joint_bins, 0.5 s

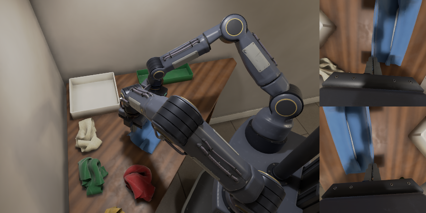R joints -1 57 27 78 -49 62 -44, 558 -56 67, 5 0 -100, 100 0 5, 2. L joints -9 51 5 81 -31 53 -58, 557 104 66, 5 0 -100, -100 0 -5, 2. Torso joints 461. Base. Camera 223 521 889, 28 -55 -78, -86 -50 4

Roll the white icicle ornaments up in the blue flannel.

124 99 124 176 117 102 158 10 116 98 120 177 115 97 152 10 128 128 128 128
